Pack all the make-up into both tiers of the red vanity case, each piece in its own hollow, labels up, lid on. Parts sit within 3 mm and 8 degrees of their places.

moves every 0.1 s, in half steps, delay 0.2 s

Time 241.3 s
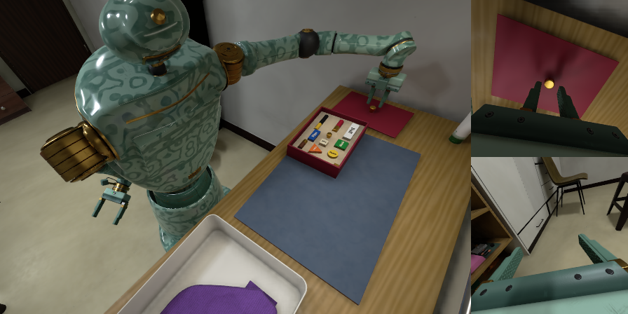C548 R342717365467528410407506536110e365637381 L623645441500600500578500438032e555591465

L500516500
L500526500
L500530500
L498526501
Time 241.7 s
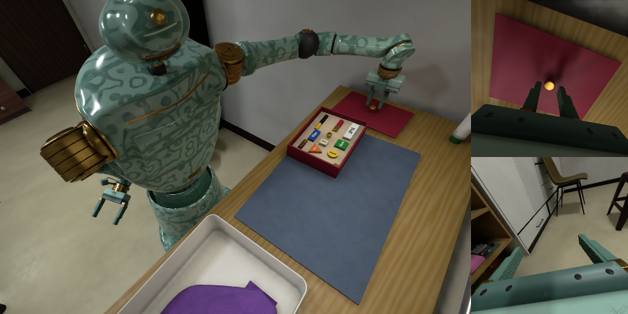C548 R342717365467528410407506536110e365637381 L623647441500600500578500438032e555592465

L500520500
hold
L499502498
hold
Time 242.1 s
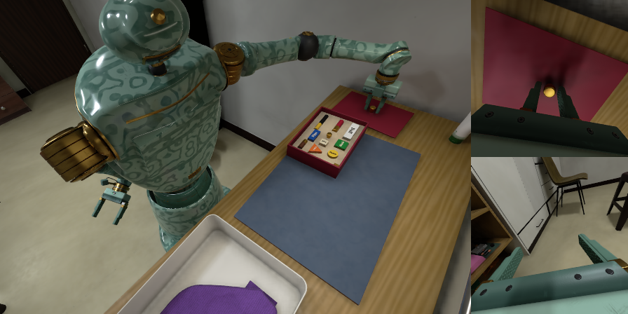C548 R342717365467528410407506536110e365637381 L623653441500600500578500438032e555594465

hold
L500500500500500500468
hold
hold
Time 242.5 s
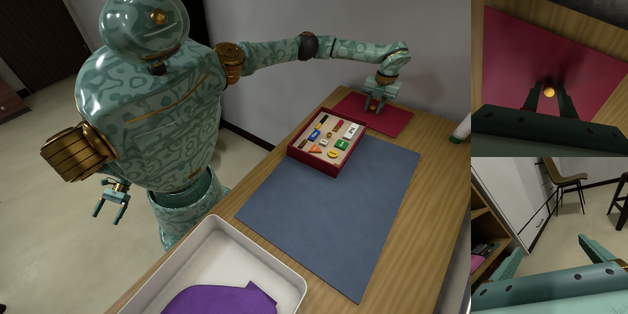C548 R342717365467528410407506536110e365637381 L623653441500600500578500438021e555594465

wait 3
L500484500
L500464500
L496436498
L492420496500504500500
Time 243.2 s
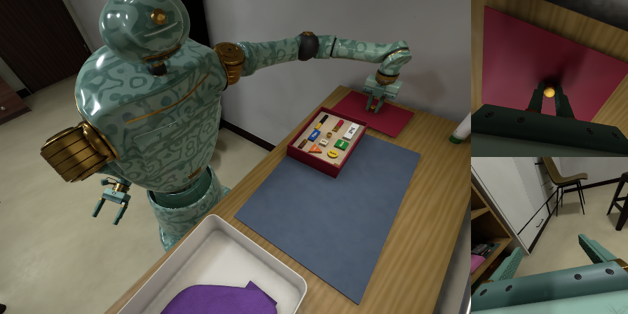C548 R342717365467528410407506536110e365637381 L623651441500600500578500438022e555594465

L479424486500516500500
L465440474500528500500
L453460465500536500500
L451474462500538500500
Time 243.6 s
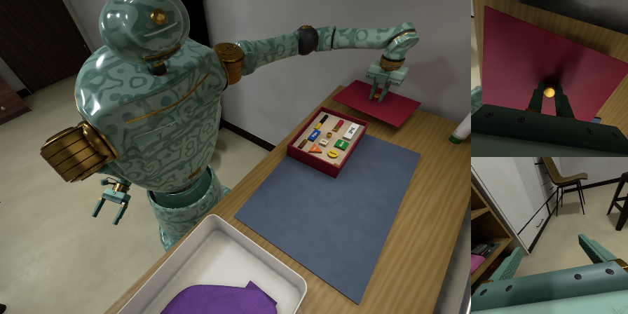C548 R342717365467528410407506536110e365637381 L619635438500600500571500430022e553588468

L451486462500538500500
L451492462498538501500
L449494463498538501500
L451494462498538501500
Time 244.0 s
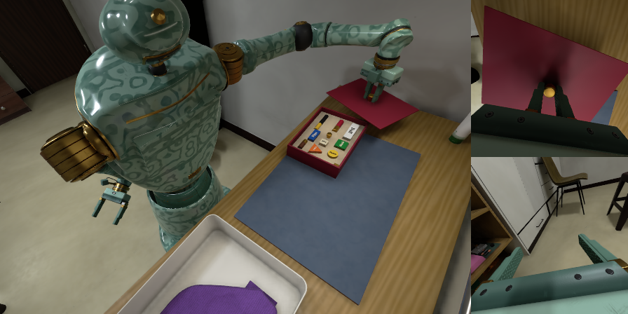C548 R342717365467528410407506536110e365637381 L611632431501600500552500415022e551587471

L451494462500536500500
L452494464501536502500
L451494462501538502500
L451494462498538501500
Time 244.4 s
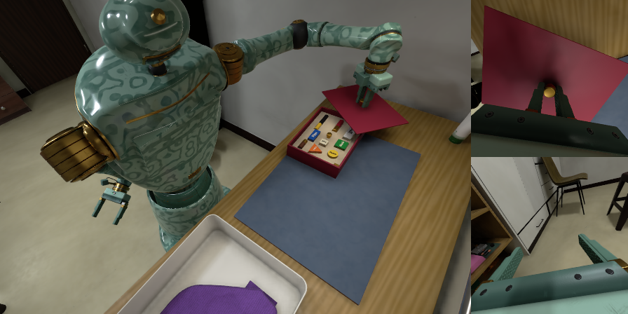C548 R342717365467528410407506536110e365637381 L601631424501600500528500404022e549587474

L452494464498538501500
L452492464500538500500
L451492462500538500500
L451494462500538500500
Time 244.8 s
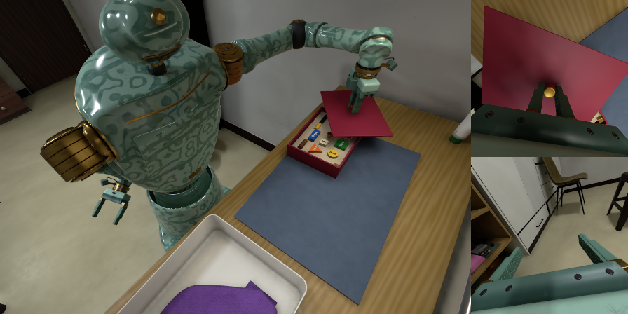C548 R342717365467528410407506536110e365637381 L591630416500600500500500400022e549587475

L452494464498536501500
L452494464498536501500
L452496464500538500500
L453502465500536500500
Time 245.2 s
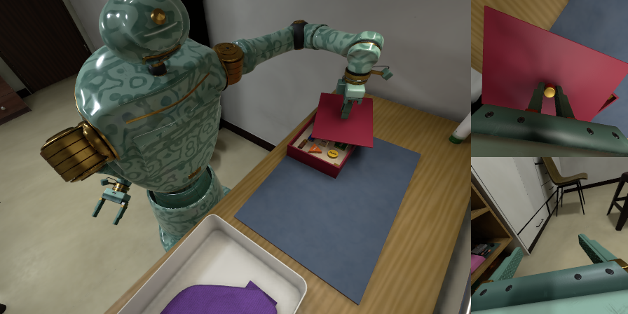C548 R342717365467528410407506536110e365637381 L579629407501600500470500405022e550587473

L458508469501532502500
L466516476500526503500
L479520486498514501500
L491522495
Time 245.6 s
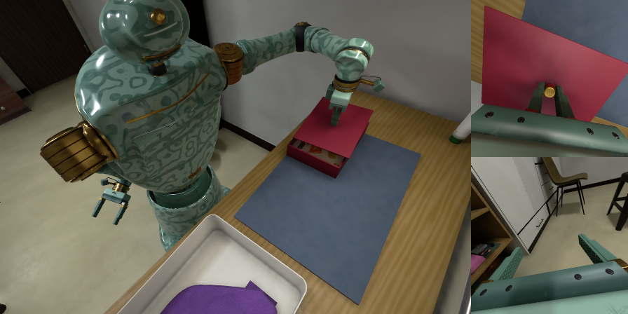C548 R342717365467528410407506536110e365637381 L571631401500600500450500413022e552588471

L497514500500500500500
L500504500
hold
hold
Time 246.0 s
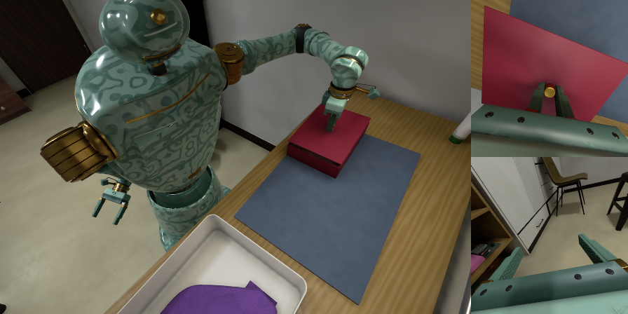C548 R342717365467528410407506536110e365637381 L570635400500600500447500415022e552589470

L500504500
L500510500500502500500
L498514501
L498514501
L498512501
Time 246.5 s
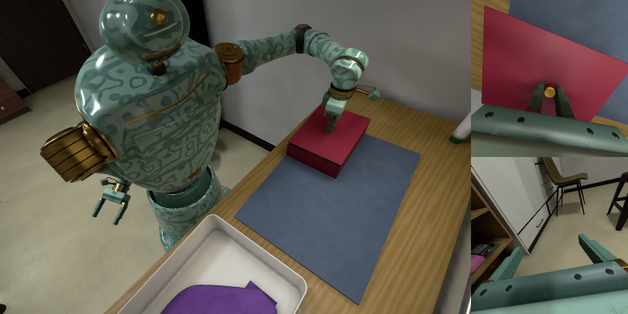C548 R342717365467528410407506536110e365637381 L570636400500600500446500416022e552589470

L500508500
L500502500
hold
hold
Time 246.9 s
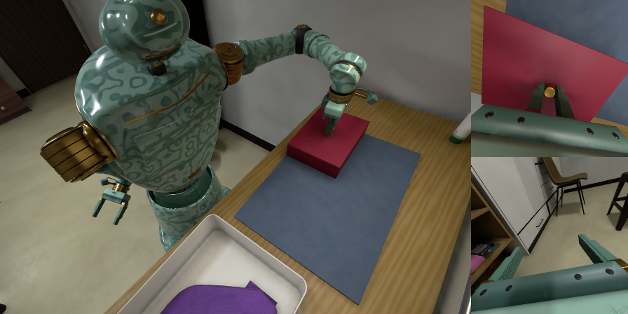C548 R342717365467528410407506536110e365637381 L570639400500600500446500416022e552590470

L500502500500500500540
L500502500500500500540
L500502500500500500540
L500500500500500500519
hold
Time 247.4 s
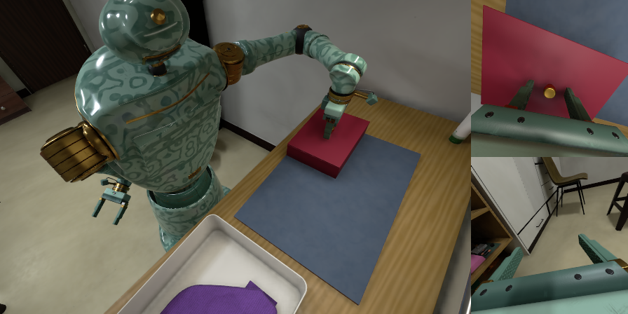C548 R342717365467528410407506536110e365637381 L570639400500600500446500416062e552590470

hold
hold
hold
L498492501
L498482501
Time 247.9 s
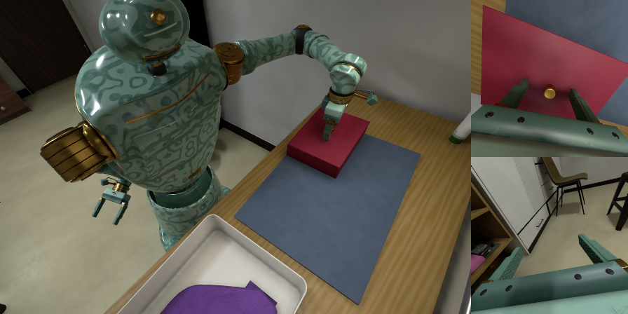C548 R342717365467528410407506536110e365637381 L570639400500600500446500416080e552590470

L497462500
L497438500
L494420502e503476498
L486412505
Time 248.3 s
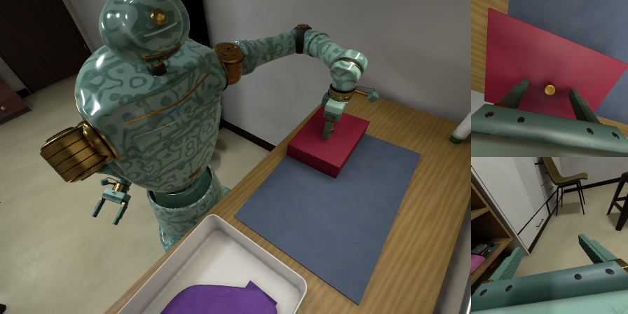C548 R342717365467528410407506536110e365637381 L570635400500600500446500416080e552589470

L479418506
L478432507500500500500
L480448507
L485466507
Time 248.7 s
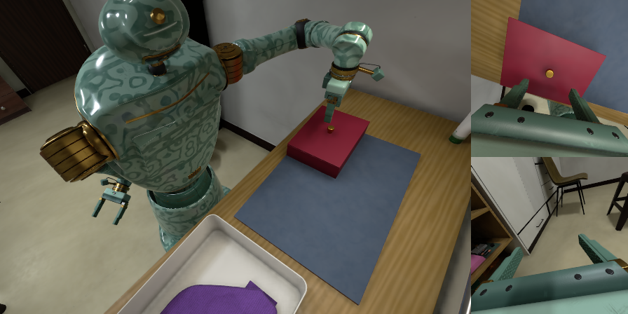C548 R342717365467528410407506536110e365637381 L566617401500600499446500416080e552583469

L491482502
hold
hold
hold
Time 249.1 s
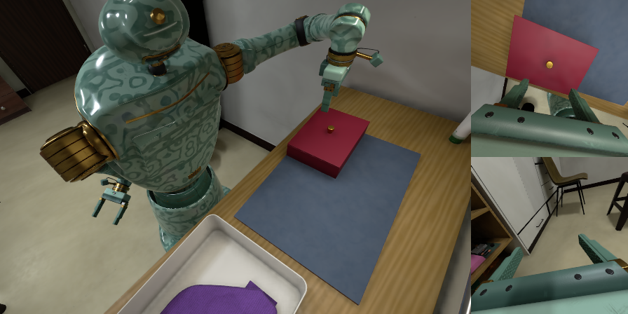C548 R342717365467528410407506536110e365637381 L564610402500600499446500416080e553582469

hold
hold
hold
hold
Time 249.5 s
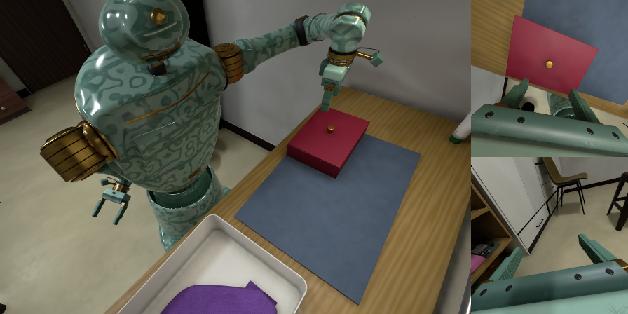C548 R342717365467528410407506536110e365637381 L564610402500600499446500416080e553582469

hold
hold
hold
hold
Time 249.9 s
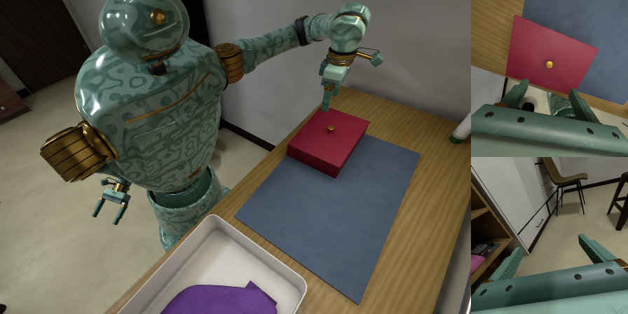C548 R342717365467528410407506536110e365637381 L564610402500600500446500416080e553582469

done
